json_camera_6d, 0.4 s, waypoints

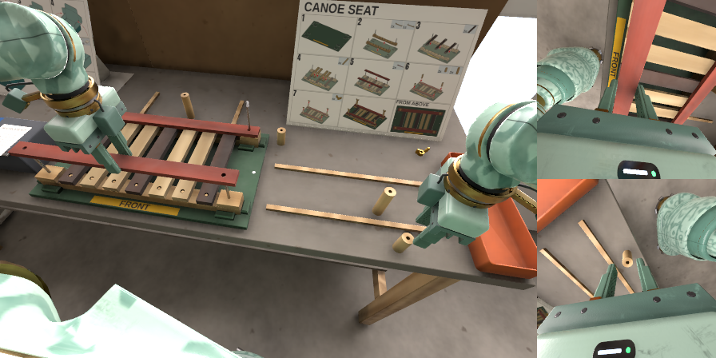R 263 86 426, -1 61 79, -43 71 -55, 35. L -283 -37 474, 1 62 79, 17 -78 61, 31. Base. Head 25 52. Camera 1294, 0 -62 -79
{"right": {"position": [0.263, 0.086, 0.426], "rotation": [0.903, 0.342, -0.258, -0.429, 0.713, -0.555], "gripper": 0.035}, "left": {"position": [-0.283, -0.037, 0.474], "rotation": [-0.985, -0.131, 0.113, 0.173, -0.777, 0.605], "gripper": 0.031}, "base": [0.000, 0.000, 0.000], "head": [0.436, 0.908]}

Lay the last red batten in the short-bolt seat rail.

{"right": {"position": [0.263, 0.086, 0.426], "rotation": [0.903, 0.342, -0.258, -0.429, 0.713, -0.555], "gripper": 0.035}, "left": {"position": [-0.283, -0.031, 0.482], "rotation": [-0.985, -0.131, 0.114, 0.173, -0.777, 0.605], "gripper": 0.021}, "base": [0.000, 0.000, 0.000], "head": [0.436, 0.908]}
